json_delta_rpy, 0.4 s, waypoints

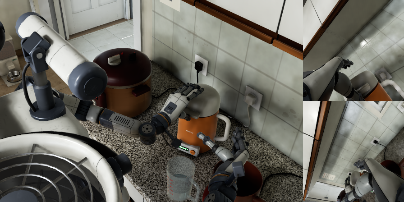R 408 -211 422, 30 95 10, 94 -27 -22, 96, tips 15 -12 123, 21 106 124, 4 106 125, -13 107 122, -28 104 102. L 580 61 262, 90 12 -43, -43 -5 -90, 96, tips 15 16 122, 21 -106 124, 4 -106 125, -13 -107 122, -28 -104 102. Camera -144 -636 1081, 47 62 -63, 80 -60 0

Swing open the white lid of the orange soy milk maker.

{"right": {"position": {"x": -0.1, "y": 0.1, "z": 0.2}}, "left": {"position": {"x": 8.0, "y": 5.0, "z": 61.0}, "rotation": {"roll": 0.3, "pitch": -4.1, "yaw": -2.4}, "thumb": {"thumb_x": 1.0, "thumb_y": -5.6, "thumb_z": 1.8}}}
